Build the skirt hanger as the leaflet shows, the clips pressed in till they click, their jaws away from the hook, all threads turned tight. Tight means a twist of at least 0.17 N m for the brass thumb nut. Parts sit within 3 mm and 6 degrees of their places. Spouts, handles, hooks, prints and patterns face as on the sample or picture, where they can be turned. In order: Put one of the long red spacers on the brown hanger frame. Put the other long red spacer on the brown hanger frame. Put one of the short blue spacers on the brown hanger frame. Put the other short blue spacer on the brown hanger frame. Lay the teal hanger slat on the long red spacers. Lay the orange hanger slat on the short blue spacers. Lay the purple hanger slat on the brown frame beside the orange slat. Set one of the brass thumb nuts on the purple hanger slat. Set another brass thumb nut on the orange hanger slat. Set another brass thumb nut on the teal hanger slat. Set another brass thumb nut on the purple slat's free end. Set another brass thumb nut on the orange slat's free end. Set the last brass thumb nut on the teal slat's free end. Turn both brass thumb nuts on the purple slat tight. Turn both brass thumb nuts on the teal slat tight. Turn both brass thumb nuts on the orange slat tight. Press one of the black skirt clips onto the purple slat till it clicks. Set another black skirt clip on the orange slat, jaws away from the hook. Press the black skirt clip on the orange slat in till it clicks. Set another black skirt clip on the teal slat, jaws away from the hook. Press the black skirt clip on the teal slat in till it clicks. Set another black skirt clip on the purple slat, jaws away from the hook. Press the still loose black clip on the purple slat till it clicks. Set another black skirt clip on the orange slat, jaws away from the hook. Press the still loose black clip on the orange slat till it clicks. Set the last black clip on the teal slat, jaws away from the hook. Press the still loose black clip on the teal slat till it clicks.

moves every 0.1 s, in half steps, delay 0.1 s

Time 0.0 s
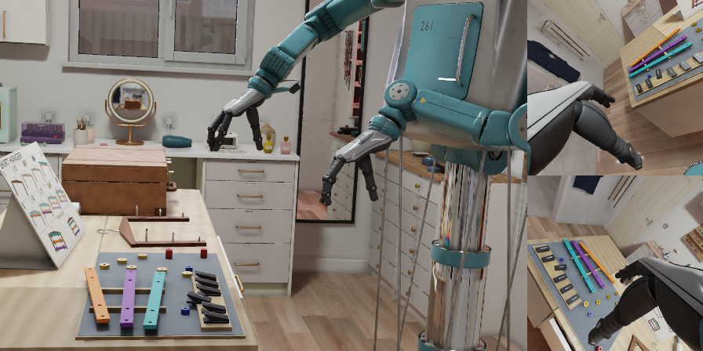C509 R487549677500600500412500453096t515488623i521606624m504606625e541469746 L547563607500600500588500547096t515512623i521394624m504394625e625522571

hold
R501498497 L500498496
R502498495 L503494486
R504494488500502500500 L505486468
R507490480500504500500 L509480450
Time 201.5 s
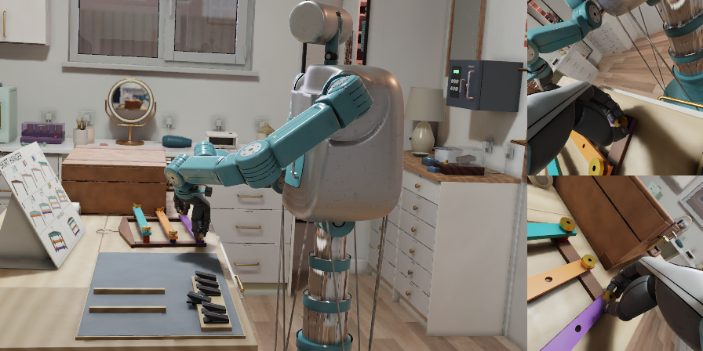C509 R441622834500600500450500587016t515533624i524564625m506562624e519592841 L460621756500600501466501406016t516469624i523437626m506439624e500560687

L502502499498502501500
hold
hold
R499500503500494500500t503513496 L502502499500492500500t501487496m500505498
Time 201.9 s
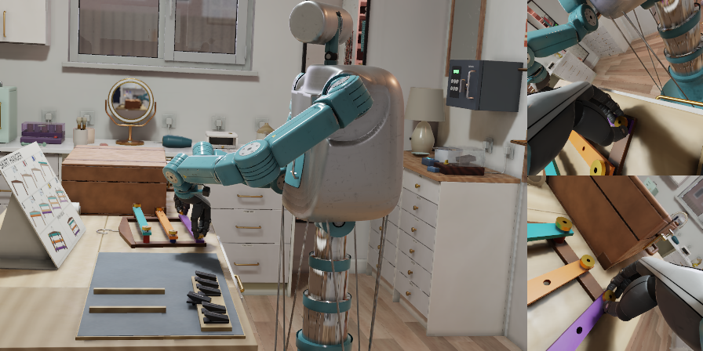C509 R441622834500600500452500588016t516532624i524564625m506562624e519592840 L460621756500600501464501407016t516469624i523437626m506439624e499560688

R499500503500484500500t502506498i499497499m500498499 L502502499500484500500t500494498i500505498m500502499
R499500503500466500500t499500500i500501500m500501500e515500541 L502502499498466501500t501500500i500499500m500499500
R498500501500446500500t500499500i500501500 L500502500498444501500t501501500
R500498500500424500500t499499500i500502500m500503500 L500502500500422500500t501501500i499498500m500499500
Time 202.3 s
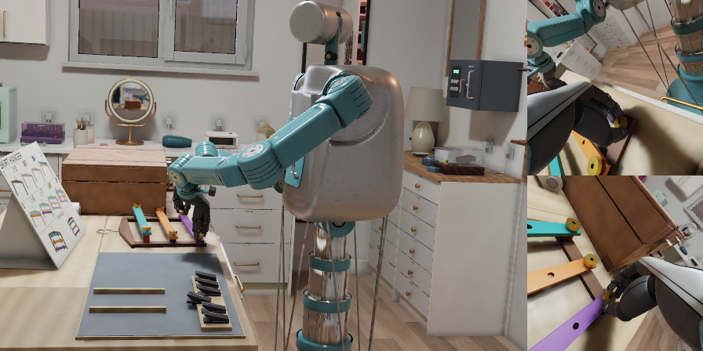C509 R441622834500600500438500578018t516530624i524565625m506562624e520592844 L460621756500600500480500402018t515470624i524436626m506437625e501561686

R500498500500408500500t499499500i500502500m500503500 L501500502500406500500t501502500i500498500m500498500e552526457
R500498500498400501500t499497500i500504500m500504500e525466617 L501498502500398500500t501504500i500496500m500497500e563544474
R500498500498398501500t499493500i500504500m500506501 L501496502503396501500t500506501i500492500m500493500
R502498499498396501500t499493500 L498496501501394502500i500495500
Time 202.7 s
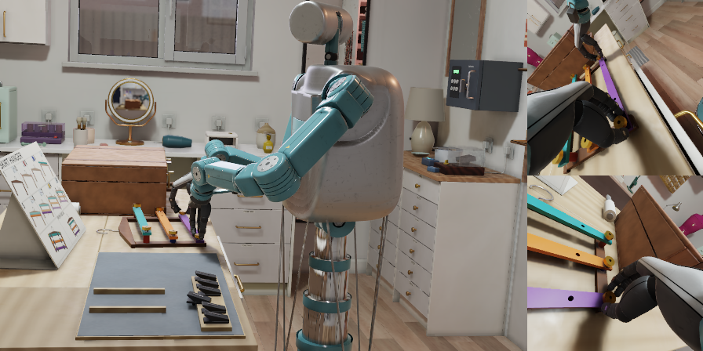C509 R441622834500600501406500534023t516528624i524568625m506566624e526588863 L461622756501600499536499407023t516472624i523433626m506435625e511566678

R501500497498396501500t500496500 L498496501501392502500m501496500
R500500500499394498500 L499498503501392502500t500502500
R500500500499394498500 L499500503501392502500
R498500501498394501500m501501501 L498500501499392503500
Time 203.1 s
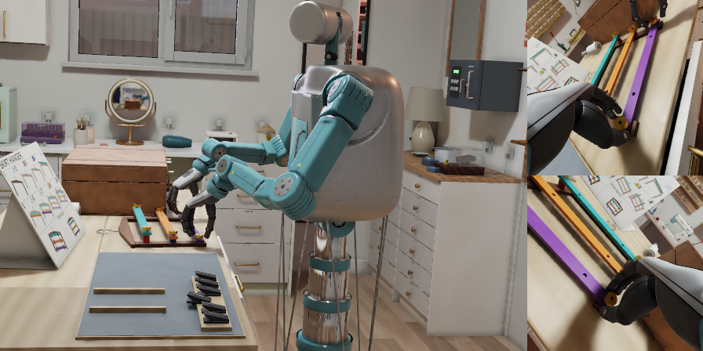C509 R441622834501600501412501453033t515523624i524571625m506570625e523574884 L461621756501600501594500466033t515477624i523428626m506429625e522579685

R498500501498396501500e442454517 L500500500498390501500e512538605
R497500503497396499500 L501500502498390501500
R497500499497396499500 L501500502498394501500e493512614
R497498499498410501500i500501501 L501502504497410499500
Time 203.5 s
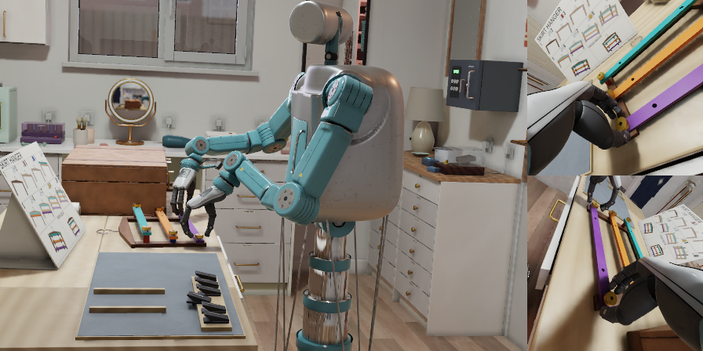C509 R441622834500600501458501409033t515523624i524571625m507571625e511564889 L460621756500600501594500533034t515478624i523428626m507429625e526587705

R499498498498432501500 L501502504499432498500e484494570
R501500497500460500500 L501500502500460500500
L500498500498484501500
hold
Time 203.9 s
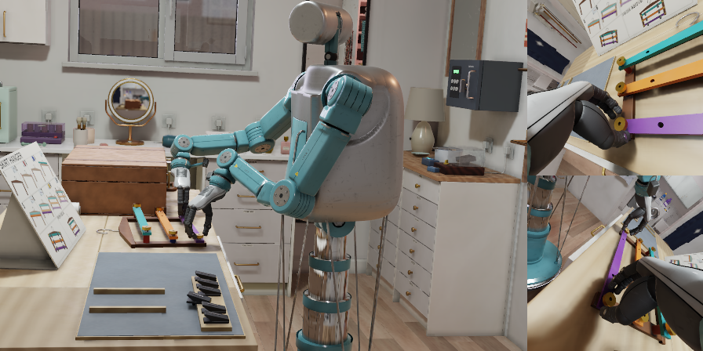C509 R441622833500600500509500400034t515523624i524572626m507571625e500564883 L460622756500600501566500575034t515478624i523428626m507429625e524587720

hold
hold
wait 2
R501502502
hold
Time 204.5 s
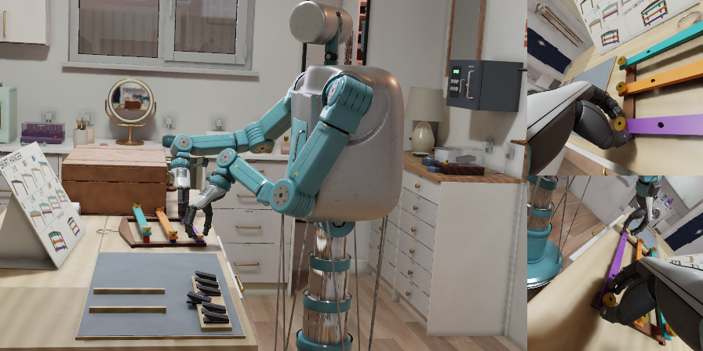C509 R441622833500600500508500400034t515523624i524572626m507571625e500564882 L460622756500600500566500575034t515478624i523428626m507429625e524587721

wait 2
Rt500504501i500494500m500495500 Lt500495500i500505500m500504500
Rt500509501i500493500m500489500 Lt500490500i500511500m500510500
Rt500510500i500493500m500494500 Lt500497500i500502500m500501500
Rt500506500i500493500m500494500 Li500502500m500501500
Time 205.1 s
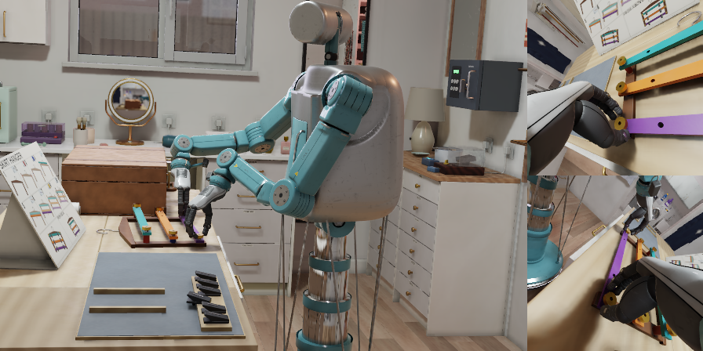C509 R441622834500600500508500400026t515526625i524567626m507567626e500564883 L460622756500600500566500575026t515474624i523433626m507433625e524587721

Rt500503499i500497499m499498499 Lt500501500i500504500m500504500
Rt501509497i499496498m499494498 Lm500505500
Rt501516494i499494497m499492496 Lm500505500
Rt501519494i499493498m500491496 Lt500494499i500503499m500501499
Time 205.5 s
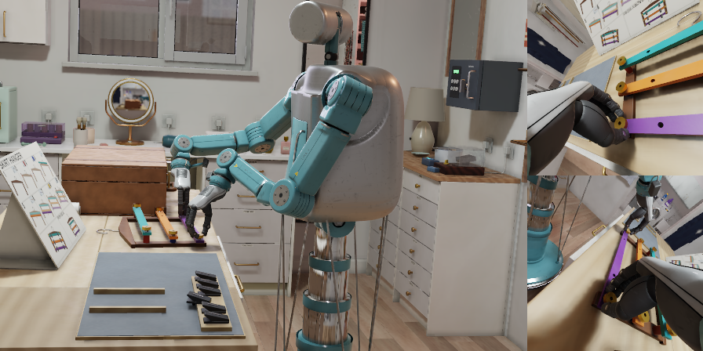C509 R441622834500600500508500400018t515529625i524562625m506563626e500564883 L460622756500600500566500575021t515473624i524438626m507437625e524587721

Ri499493498m500491496 Lt501487497i499506498m499504498
Lt502481494i499509496m499507496
R500498500500508500500 L500500500500508500500t501483495
R500498500500526500500 L500500500500526500500t501483495i499510497m500509497
R500500500500550500500 L500500500500552500500e502500442
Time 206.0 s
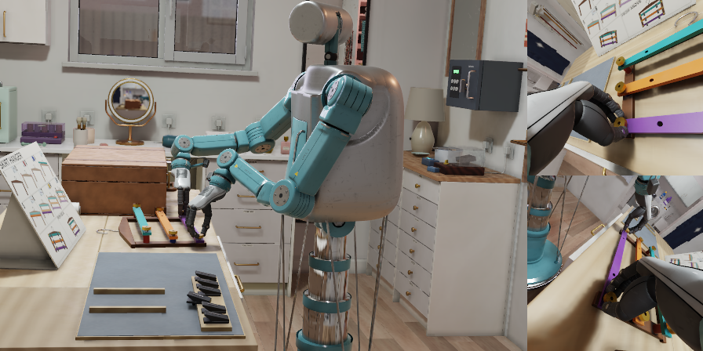C509 R441622834500600500504500400016t515531624i524561625m507563625e501564883 L460622757500600500569500572016t516469624i524440625m506438624e524587720

R501500502500578500500 L499500498500582500500
R503500501500598500500e567502537 L499500498502602499500
R502500499500606500500e574524515 L501502497502608499500
R502500499498606501500 L501502497500608500500
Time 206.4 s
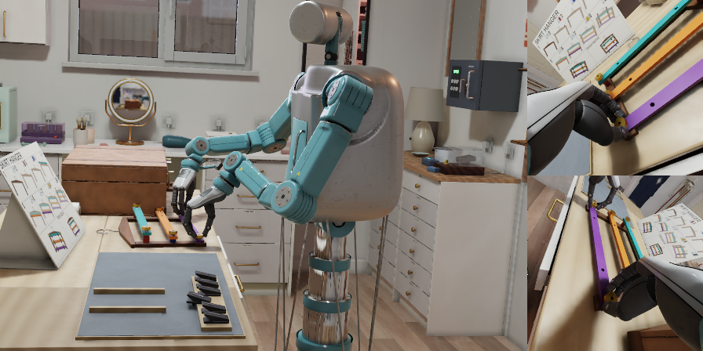C509 R441622834500600501449501414016t515531624i524561625m507563625e511564889 L460622757500600500598500521015t516470624i525440625m506438625e524586704

R500500500500608500500e564560465 L499502498500610500500
R501500502501610502500 L499504498499614498500
R499500503501612502500 L501504497501614497500
R499500503501610502500 L501504497501612497500
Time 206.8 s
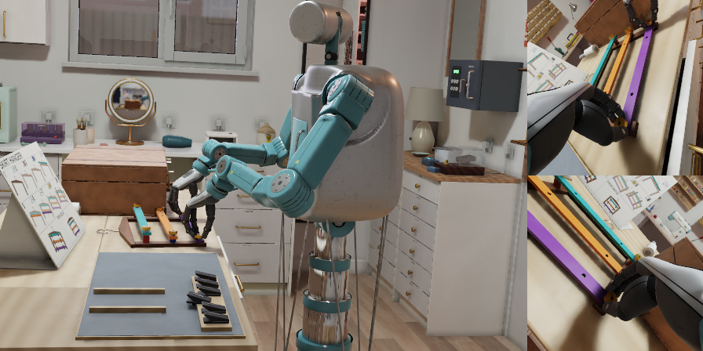C509 R441622834501600500407500464016t515531624i524561625m507563625e524575883 L461622757500600499588500453015t516470624i525441625m506438625e520577683

R499498503502606499500 L500504496501606497500
R499498503502600499500 L499504496501600497500
R501500502502598499500 L499504496499598498500e439452521
R501500502502596499500e466520404 L499504496499598498500
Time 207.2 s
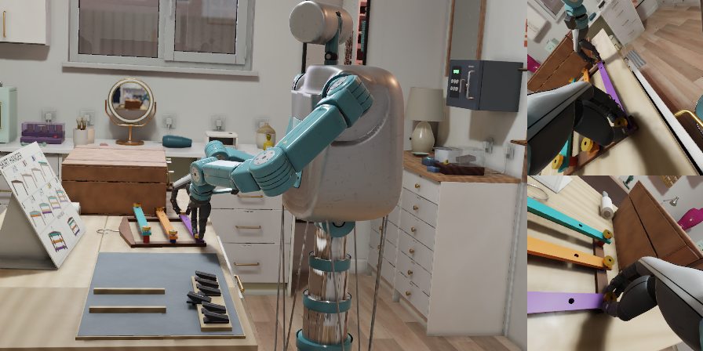C509 R441622834500600499411500546016t515531624i524561625m507563625e526589860 L461621756500600500524500403015t516470624i525440625m506438625e509563677

R499498503502584499500 L497504499499588498500
R499498503503566501500 L497502499501570497500
R501498502503540501500 L499502498500544500500
R501498502500518500500 L499502498500520500500
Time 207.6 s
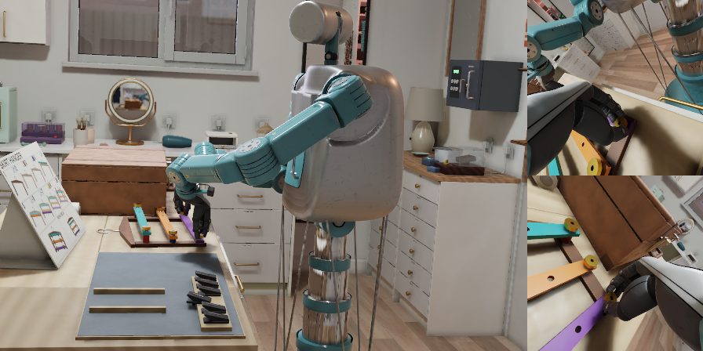C509 R441622834500600500445500584016t515531624i524561625m507563625e520592843 L461621756500600501472501404015t516470624i525440625m506438625e500558686

R499498503500504500500
hold
hold
R498498501500492500500t501513496i499496499m499493497 L498502501497492499500t500488497i498506498m500506498
